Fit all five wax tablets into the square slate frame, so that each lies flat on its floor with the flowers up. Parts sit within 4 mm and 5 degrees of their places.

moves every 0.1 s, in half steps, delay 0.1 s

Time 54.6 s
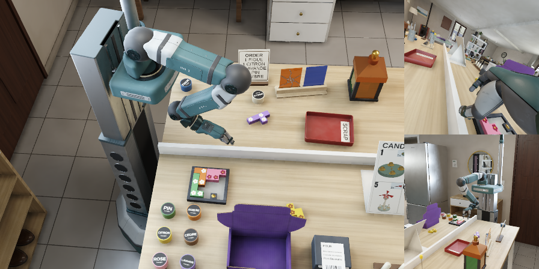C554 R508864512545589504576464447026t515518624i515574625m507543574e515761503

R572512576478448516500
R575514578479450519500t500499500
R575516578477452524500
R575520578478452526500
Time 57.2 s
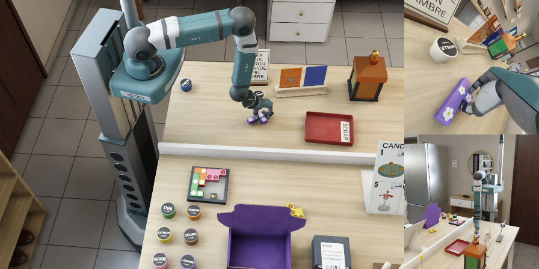C554 R546886553508598482591500542016t515526624i515569625m507543574e518746547

Rt500504500i500496500
Rt500502500i500496500
Rt500503499i500498499
R500500500502504500500t500508498i501493498m500500498
R502500498510516502500t501513496i502489497m500500497
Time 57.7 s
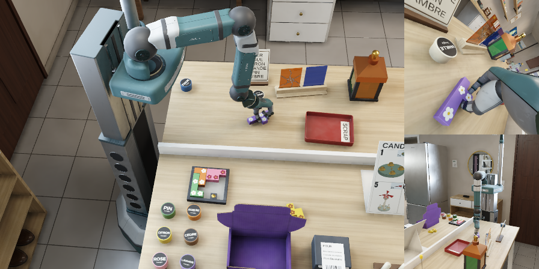C554 R546886553508598483591500542011t515528625i515566625m507543574e518745547

R501500496519530507500m500500497
R503500493530546510500t501513497i501488497m500500497
R503500491538556508500t501512497m500500497
R499502492543560503500m500500497
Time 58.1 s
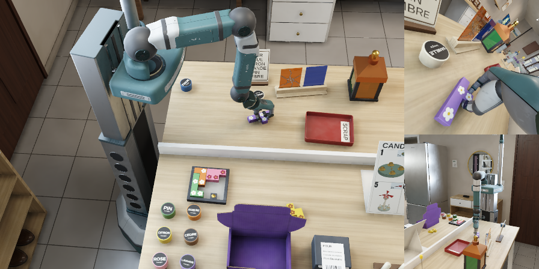C554 R546886553501600498598500518009t515530624i515565625m507543570e519745544

R496502490544562499500m500500497
R495504491546560495500
R495504491547558491500m500500497
R493506493548554482500
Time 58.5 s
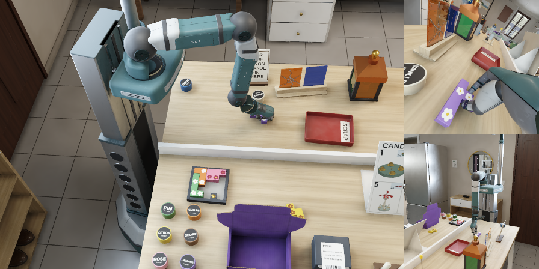C554 R546886552506597525598500480009t515530624i515565625m507544567e519748542

R491508493551550478500m500500497
R489508494552546472500
R489510494550538468500
R491510495543530467500m500501499
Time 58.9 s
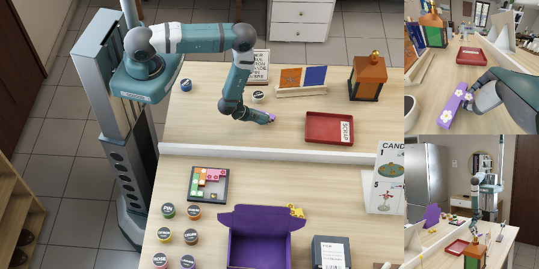C554 R546886552532580550584500446009t515530624i515565625m507544564e519759540

R493508497533520475500
R498502500505502495500
R502490500480490515500
R497466492478490517500
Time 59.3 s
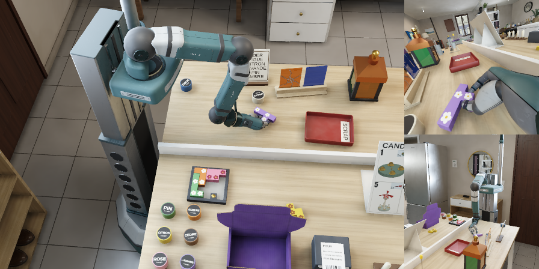C554 R545887552549565559577500436010t515530624i515565625m507545563e518767540

R486444478491500507500
R466430451498510500500
R448428425500520500500
R435438407500526500500
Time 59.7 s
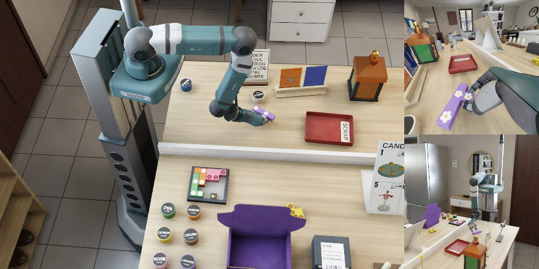C554 R541875544546572553576500435010t515530624i515565625m507545563e520754533

R430452398500530500500
R427464394500534498500
R425474392500538498500
R424482390500540500500
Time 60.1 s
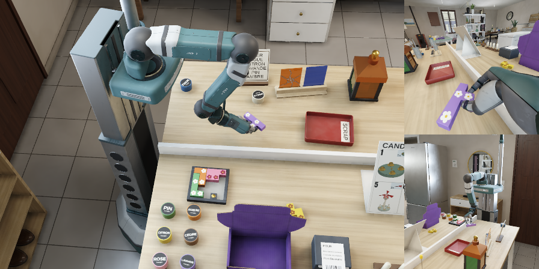C554 R529866526555572543562500422010t515530624i515565625m507545563e519752518

R424486390500542500500
R425492392500544500500
R425498392500546500500
R425506392500546500500
